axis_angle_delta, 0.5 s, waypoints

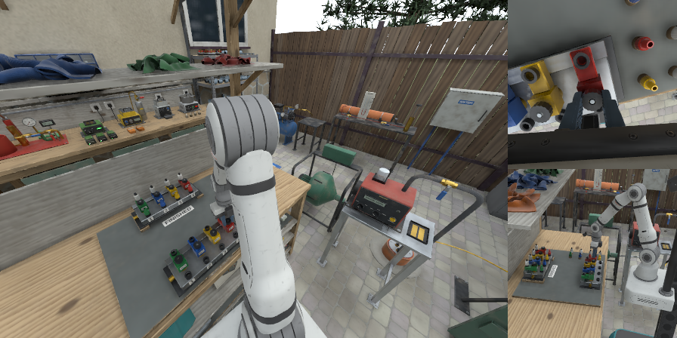R 438 -92 116, 0 0 -100, -3 -100 0, 25. Base. Camera -6 98 728, 65 -49 -58, -60 -80 0

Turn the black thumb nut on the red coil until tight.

position: 0.0 0.0 0.0; rotation: 0.01 -0.01 -1.00 70.0; gripper: 1.8
base: 0.0 0.0 0.0
